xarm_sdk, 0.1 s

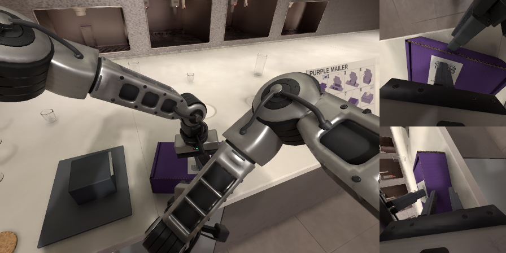R 400 -32 59, 76 -34 -56, -59 1 -81, 30. L 464 -43 93, 4 -18 -98, 2 98 -18, 0. Base. Head -1 38. Camera 126 -1 510, 79 -1 -62, -2 -100 0
right.set_servo_cartesian([399.8, -32.4, 58.8, -124.7, -11.2, -106.3])
right.set_gripper_position(232)
left.set_servo_cartesian([463.6, -42.6, 93.0, -169.8, 2.2, 179.4])
left.set_gripper_position(0)
base.move(0.0, 0.0, 0.0)
head.move(-0.9, 38.2)

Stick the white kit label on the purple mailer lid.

right.set_servo_cartesian([401.6, -59.0, 86.3, -127.7, -9.9, -103.8])
left.set_servo_cartesian([458.8, -34.5, 113.0, -169.3, 1.7, 179.4])
left.set_gripper_position(232)
